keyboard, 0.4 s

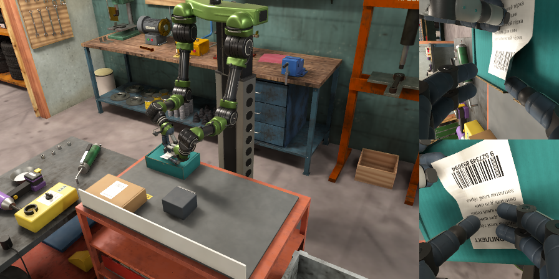R -246 1041 1633, 21 92 -33, -68 38 63, 15, tips 0 -18 146, 12 16 147, -12 14 145. L -255 1022 1555, -63 46 62, 34 89 -31, 28, tips 0 25 146, 12 -20 147, -12 -20 147. Base. Camera 1968, -2 52 86, 100 4 0

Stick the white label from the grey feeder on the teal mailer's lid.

R> z17 middle 0 2 -1 L> x19 thumb 0 -2 0
